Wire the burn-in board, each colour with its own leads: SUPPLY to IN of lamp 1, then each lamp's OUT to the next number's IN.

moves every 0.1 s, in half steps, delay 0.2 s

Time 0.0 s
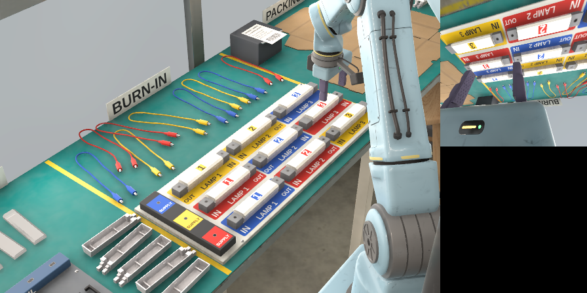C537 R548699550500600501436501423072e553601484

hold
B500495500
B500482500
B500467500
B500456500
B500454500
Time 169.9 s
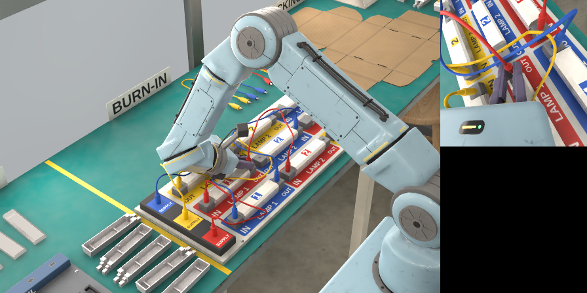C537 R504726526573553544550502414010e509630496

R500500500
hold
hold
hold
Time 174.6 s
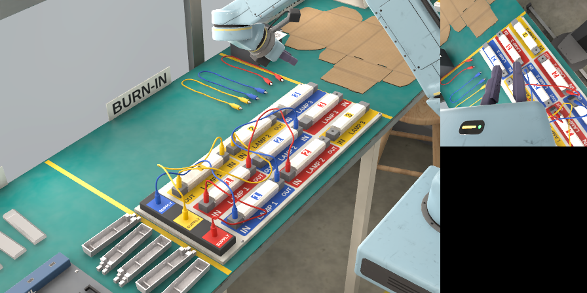C537 R531684570567569527538500407021e559606527

R499524545492520528500
R499528545493520526500
R498532546494520529500
R498536546496520529500
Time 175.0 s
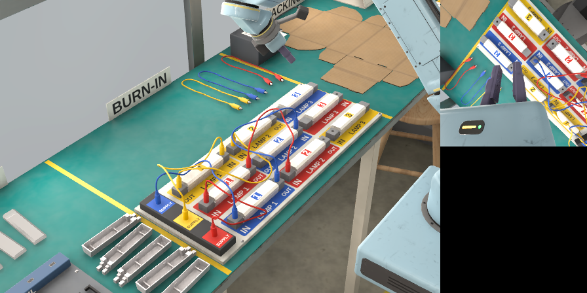C537 R531688578556581515525500403021e563608534

R499536545497520528500
R498536546499520529500
R497536548499520529500
R498536546499520527500
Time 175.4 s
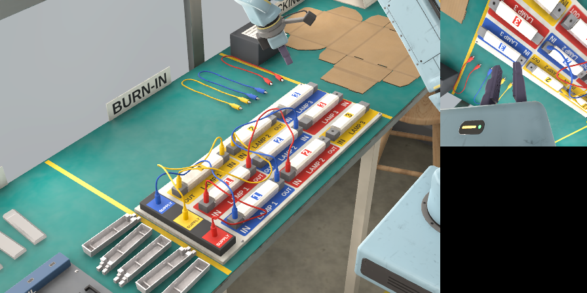C537 R530697590537593503508500400021e571615546

R497538548501520528500e539528541
R497536548503520529500
R498536551503520529500
R498536551503520524500
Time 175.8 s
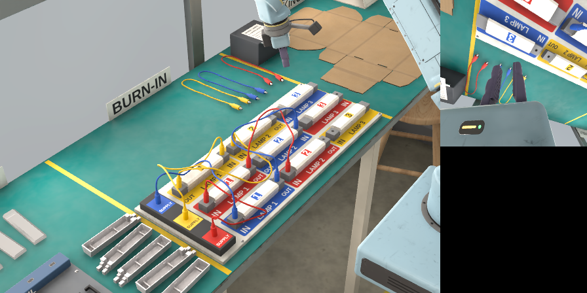C537 R530704599519598499495500400021e576619553

R500534547504526518500
R499522529504556509500
R500506509501588503500
R498498499500604500500
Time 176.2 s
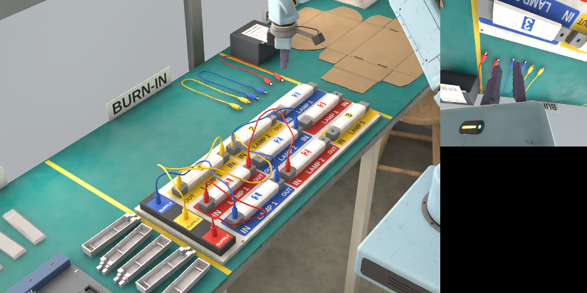C537 R529712610501600500478500403021e582626560

R500500500501606498500
R498500499501608498500e480492487
R501500498498606499500
R502500501498608499500
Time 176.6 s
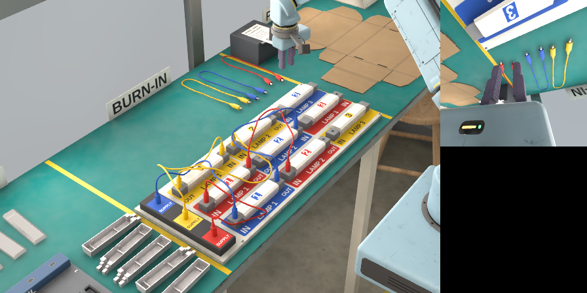C537 R529713611500600501418500443021e578625557

R497500501500608500500
R498500499500608500500
R501500498498608499500
R500500500498606499500
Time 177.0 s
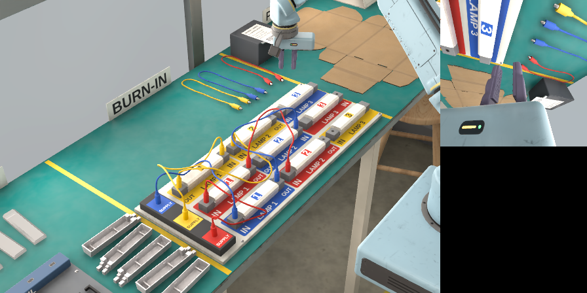C537 R529713611499600501402499522021e573623554

R500500500498608499500
R500500500501608498500e476500485
R500500500501608498500
R500502500500610500500
